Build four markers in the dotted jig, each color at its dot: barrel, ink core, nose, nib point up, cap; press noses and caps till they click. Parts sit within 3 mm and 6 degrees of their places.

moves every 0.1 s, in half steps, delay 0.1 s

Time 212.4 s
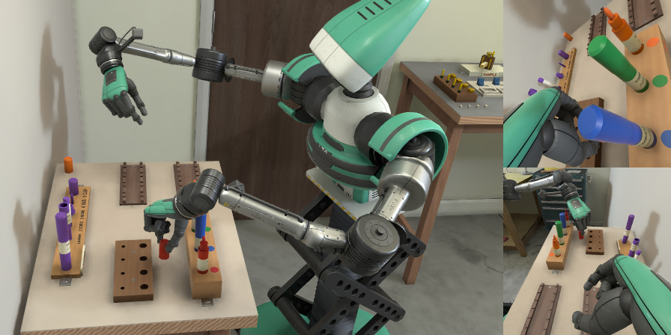C530 R438661580557582497495500400021t515522624i515572626m507543574r490540566l478539560e478649646 L468688490485598490568503426008t515469624i515436625m506457565r490460558l479460553e569662466

L528408481m500499498r500499499l500499499
L541410473
L553414466
L560426461m500499500r499499499
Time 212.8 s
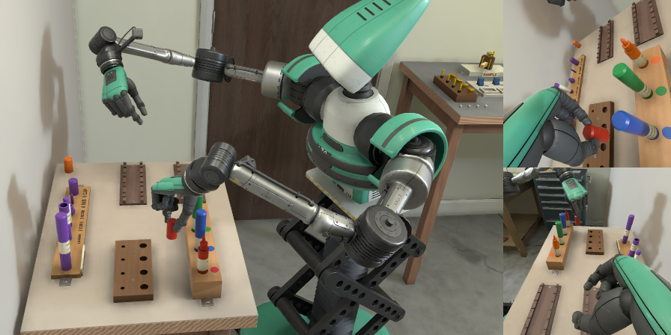C530 R438661581557582497495500400021t515522624i515572626m507543574r490540566l478539560e478649646 L474670486484598490568503426008t515469624i515436625m506456563r490458557l478459551e573655464

L562444459
L558464463e544484483
L545488471
L530504481
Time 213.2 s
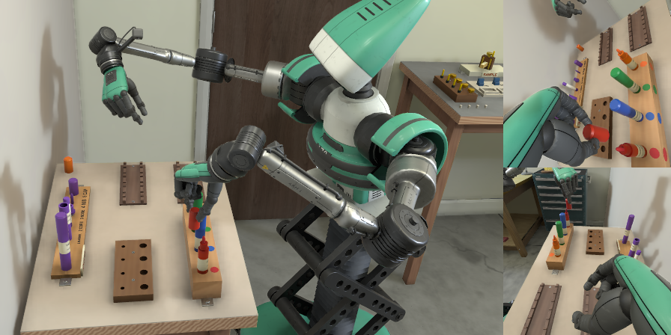C530 R438661580557582497495500400021t515522624i515572626m507543574r490540566l478539560e478648646 L486660478484598490568503426009t515469624i515436625m506455563r490458556l478459551e582652460

L515512490
L504508498
L498504500500500498500
hold
